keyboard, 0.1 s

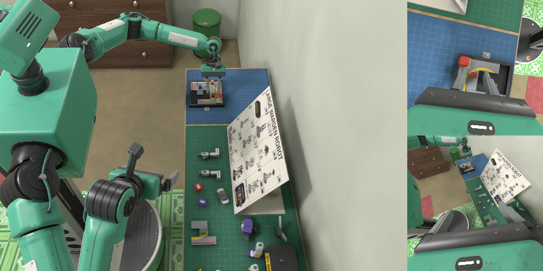R -123 722 427, 25 67 70, 96 -10 -25, 110. L 50 1124 1110, 1 90 -44, -100 -1 -3, 40. Base. Camera 1186, 0 80 60, 100 0 0

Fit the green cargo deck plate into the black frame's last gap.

L> a2 r11 s18 q2
